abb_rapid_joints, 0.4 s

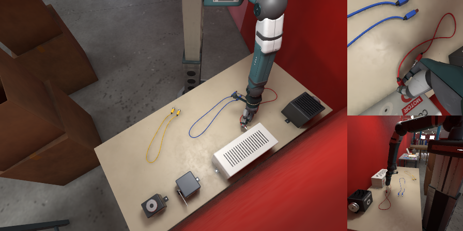R joints 67 90 78 -8 -126, 234 -510 855, -22 -74 -63, 51 47 -73, 4, tips 15 34 124, 15 61 126, 6 45 66. Torso joints 965. Base. Camera -5 -950 1844, -15 42 -90, 99 14 -10
MoveAbsJ [67.3,89.7,78.0,-7.6,-125.9], vmax, fine, tool0;
g_MoveTo 3.5;
Set_thumb [15.4,34.2,124.4];
Set_index [15.5,60.9,125.5];
Set_middle [6.5,44.6,65.7];
Set_torso [964.5];
Set_base [0.0,0.0,0.0];

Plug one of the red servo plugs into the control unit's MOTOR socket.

MoveAbsJ [67.1,89.8,77.3,-7.0,-125.7], vmax, fine, tool0;
g_MoveTo 0.0;
Set_thumb [16.1,39.4,123.2];
Set_index [15.9,55.5,124.5];
Set_middle [6.5,44.6,65.9];
Set_base [0.2,0.0,0.0];
